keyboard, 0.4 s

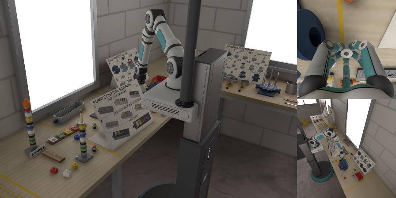R -24 924 1857, 0 100 0, -100 0 -9, 24, tips 0 -22 146, 21 -7 146, 12 17 146, -11 14 146, -19 -6 146. Base. Camera 1744, 2 43 90, 100 -4 0

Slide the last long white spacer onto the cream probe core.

> a43 r81 s5 q2 x15 thumb 0 1 0 index -1 0 0 middle 0 -1 -1 ring 1 -1 -1 little 1 0 -1
